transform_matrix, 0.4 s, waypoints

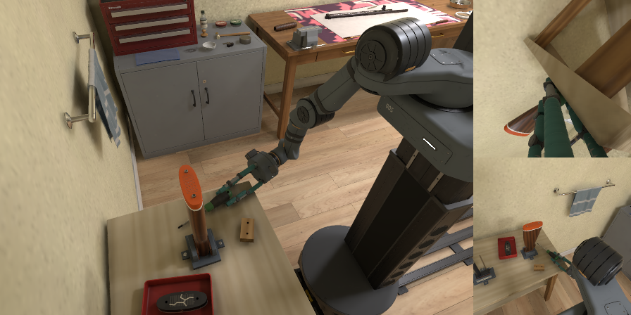R 543 -144 25, 92 39 -10, -10 -3 -99, 46. Base. Camera 656 417 777, -19 -68 -71, -96 27 0
matrix: 0.390 -0.097 0.916 0.543 -0.921 -0.033 0.389 -0.144 -0.007 -0.995 -0.102 0.025; gripper: 0.046
base: 0.000 0.000 0.000

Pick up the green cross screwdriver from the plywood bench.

matrix: 0.391 -0.103 0.915 0.543 -0.920 -0.035 0.390 -0.143 -0.008 -0.994 -0.108 0.023; gripper: 0.006
base: -0.001 0.000 0.000
